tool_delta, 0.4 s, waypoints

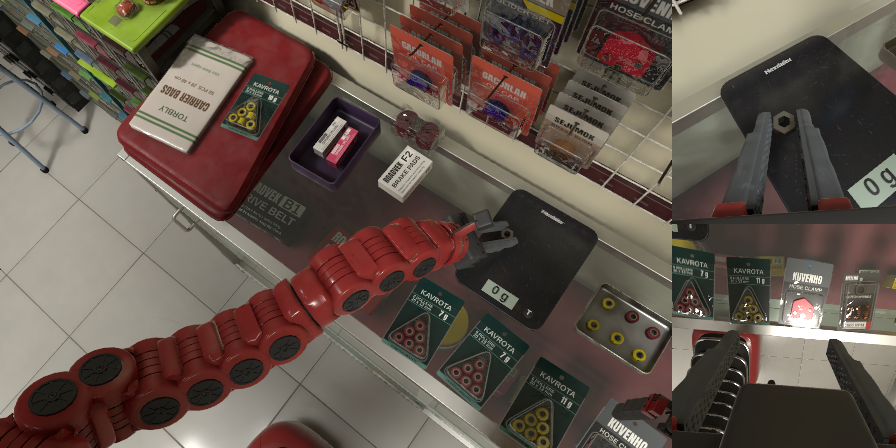R 286 686 -11, 0 100 0, 79 0 -62, 80. L 184 880 311, 72 63 29, 37 0 -93, 22. Camera 940, -12 92 36, 99 13 0

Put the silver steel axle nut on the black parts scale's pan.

R500500500 L503535538497500502478
